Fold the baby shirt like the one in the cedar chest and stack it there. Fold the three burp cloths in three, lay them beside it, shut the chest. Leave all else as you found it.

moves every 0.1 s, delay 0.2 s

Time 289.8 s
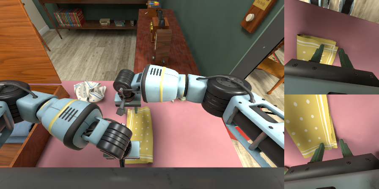C553 R485636324503600500400503499047e555568300 L483636273503600500400503499047e409569294 E500552

R502503500500500500495 L502503500500500500496
R503503500 L503503500
R503503500500500501495 L503503500499500501495
R503503500 L502503500
R503503500500500500496 L501503500500500501496
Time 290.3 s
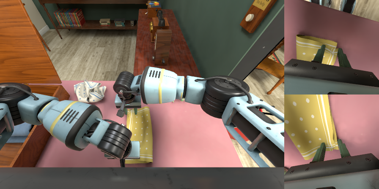C553 R486637324505600500400505499034e555569300 L484637273505600500400505499035e408570293 E500552

R504503500 L502503500
R503503500499500500496 L502503500500500500496
R504503501 L503503500
R503503501500500500495 L503503500500500501494
R504503500 L503503500
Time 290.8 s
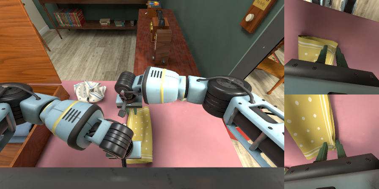C553 R487637324505600500400505498026e556568300 L485637273505600500400505499027e409570293 E500552

R504503500500500501496 L502503500500500501496
R504503501 L502503500
R504503501499501500492 L502504500500500500491
L503503500500500500491
R504503501500500499494 L502503500500500501495
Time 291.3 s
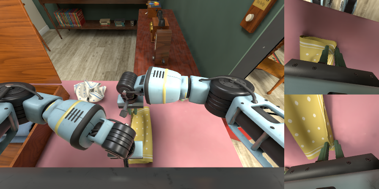C553 R488637324504600500400504498013e558569300 L487637273505600500400505499012e411570294 E500552

hold
R504505502 L502504500499500500500
R504504502 L502503500
hold
R504504502
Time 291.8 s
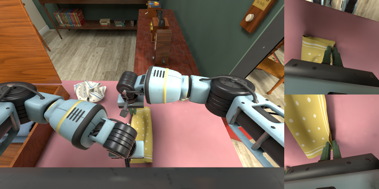C553 R488637324504600501400504498009e558568300 L487637273504600500400504499008e412570294 E500552

L501503499
hold
hold
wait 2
R506493501500501501500 L505491499500500501500
R510481501500501502500 L509480498500500502500
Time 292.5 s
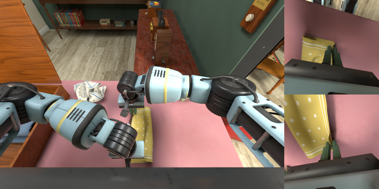C553 R489637324504600500400504498009e559568300 L487637273505600500400505499006e412571294 E500552

R512473501500500502500 L512473499499500503500
R512470500500500502495 L512470499499500503495
R513468502500500502500 L513468500
R515468503 L515468501500500501500
R517468504 L517468503e520479507
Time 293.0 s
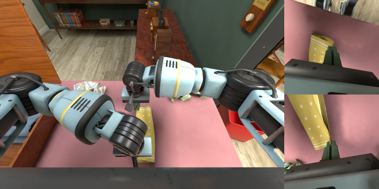C553 R494625324501600501400501499003e566563301 L492625273501600500400501499003e419565297 E500552

R519468505 L519468503e519478507
R520467506 L519468504
R520467506 L519468505
R519467507 L518468505
R518468508500500500500 L518468506
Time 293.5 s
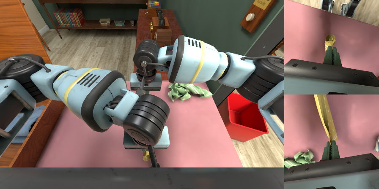C553 R504605326500600500400500499003e577553302 L503605276500600501400500499003e431552301 E500552

R518468509 L517468507
R517469510 L517469508
R516470511 L516471508
R515471511 L515472508
R514473511 L513474508
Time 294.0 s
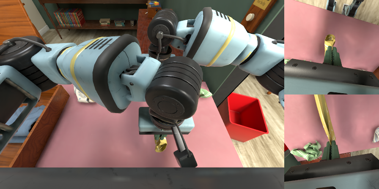C553 R513590330500600500400500499003e583546301 L512589279500600501400500498003e438544302 E500552

R512477510 L511477507
R507486507 L507487505
L503496501
hold
hold
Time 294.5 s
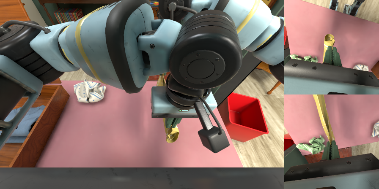C553 R518578334500600499400500499003e586539300 L517578283500600501400500498003e444537301 E500552

hold
hold
hold
hold
hold
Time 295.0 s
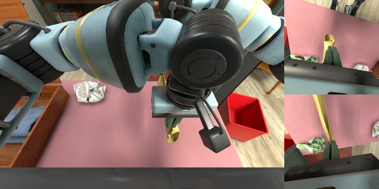C553 R518578334500600499400500499003e586539300 L517578283500600501400500498003e444537301 E500552

hold
hold
hold
B499502500
B498505500
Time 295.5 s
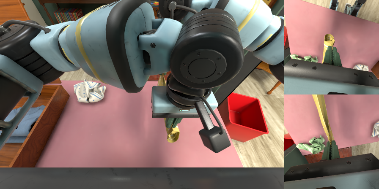C553 R518578334500600499400500499003e586539300 L517578283500600501400500498003e444537301 E500552

B497509500
L498501499 B495513500
B494517500
B493521500
B491524500
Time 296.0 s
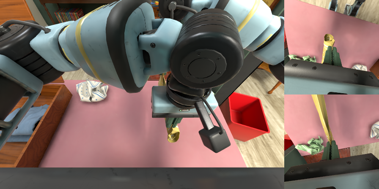C553 R518578334500600499400500499003e585539300 L517578283500600501400500498003e444537301 E500552

B490527500
B489530500
B488533500
B487534500
B487536501
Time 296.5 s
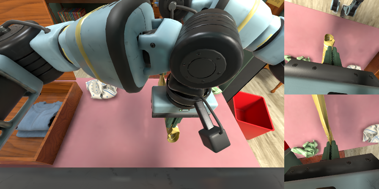C553 R518578334500600499400500499003e585539300 L517578283500600501400500498003e444537301 E500552

B486537501
B486538500
B486538500
B486539500
B486538500
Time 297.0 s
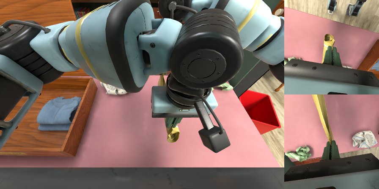C553 R518578334500600500400500499003e586539300 L517578283500600501400500499003e444537301 E500552

B486537500
B487535500
B488533500
B489531500
B489529500
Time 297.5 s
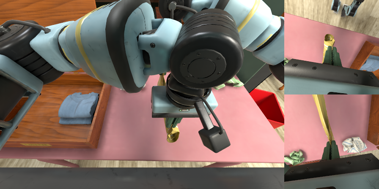C553 R519578334500600500400500499003e586539300 L517578283500600501400500499003e444537301 E500552

B490526500
B492523500
B493519500
B494515500
B496511501
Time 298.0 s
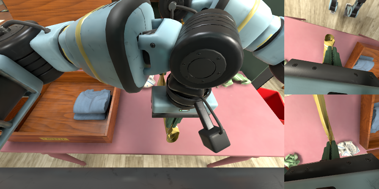C553 R519578334500600500400500499003e587539301 L517578283500600501400500499003e445537302 E500552

B498507500
B499504500
hold
B500503500
B500507500
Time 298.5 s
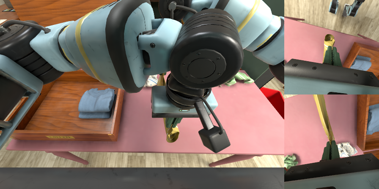C553 R518578334500600500400500499003e586539300 L517578283500600501400500499003e444537301 E500552

B500511500
B500514500
B499516500
B499519500
B500522500
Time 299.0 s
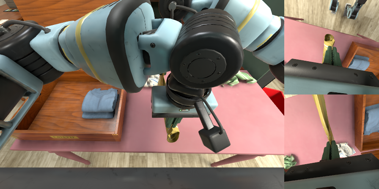C553 R518578334500600499400500499003e586539300 L517578283500600501400500499003e444537301 E500552

B500524500
B500526500
B500529499
B500531499
B499533500
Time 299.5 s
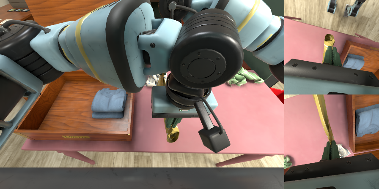C553 R518578334500600499400500499003e587539300 L517578283500600501400500499003e445537301 E500552

B499534500
B500536500
B500537500
B499538500
B499539499
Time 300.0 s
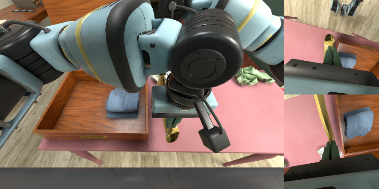C553 R518578334500600500400500499003e585539300 L517578283500600501400500498003e444537301 E500552

B500539499
B500539500
B500540500
B499540500
B499539500
